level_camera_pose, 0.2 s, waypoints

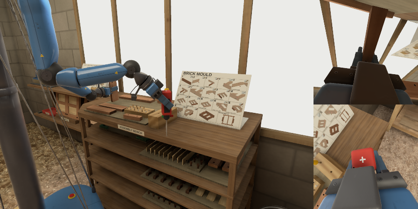R 44 269 862, 69 72 7, 11 0 -99, 46. L -327 326 1491, 54 -1 84, -84 4 54, 22. Base. Camera 455, -1 30 95, 100 3 0
R511567466569572507511500401046 L418581623554499584416504554022 B500500500

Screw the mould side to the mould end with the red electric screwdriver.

R511567466569572507511500401037 L418587622554501584416500554000
